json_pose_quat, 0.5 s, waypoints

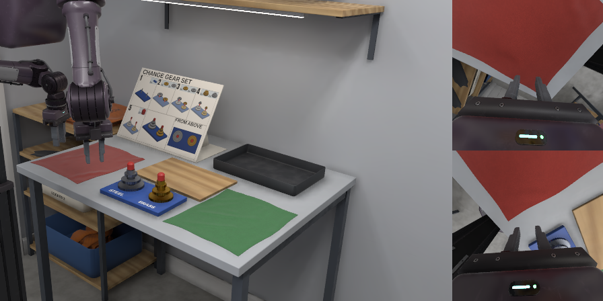R 252 -64 81, 0 0 -100, 82 -58 0, 32. L 315 163 73, 1 0 -100, -95 -32 -1, 32. Base. Camera -799 -1114 674, 82 45 -36, 50 -87 5
{"right": {"position": [0.252, -0.064, 0.081], "rotation": [0.001, 0.888, 0.459, -0.002], "gripper": 0.032}, "left": {"position": [0.315, 0.163, 0.073], "rotation": [0.002, -0.813, 0.583, -0.003], "gripper": 0.032}, "base": [0.000, 0.000, 0.000]}

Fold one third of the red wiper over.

{"right": {"position": [0.219, -0.017, 0.063], "rotation": [0.001, 0.756, 0.654, -0.002]}, "left": {"position": [0.251, 0.208, 0.063], "rotation": [-0.001, -0.658, 0.753, -0.001]}}
